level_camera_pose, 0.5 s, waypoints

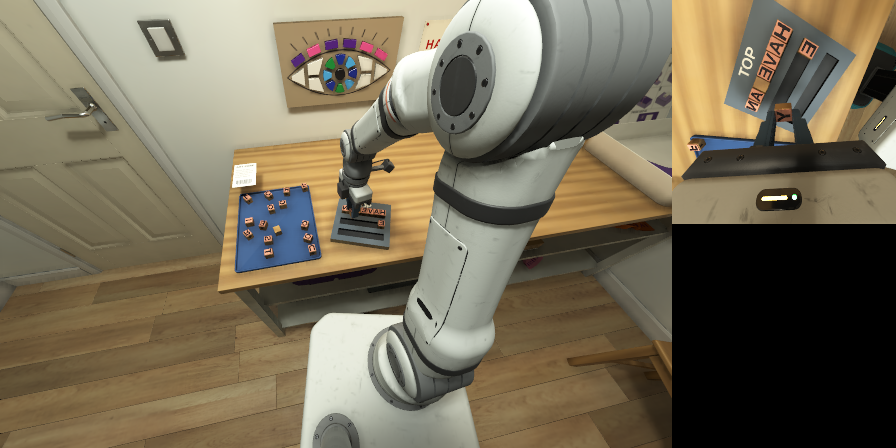R 50 532 445, 0 100 0, 38 0 -93, 23. Camera 620, 0 80 59, 100 0 0
R512633361500600500538500407023

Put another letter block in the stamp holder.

R528636360500600500485500401000
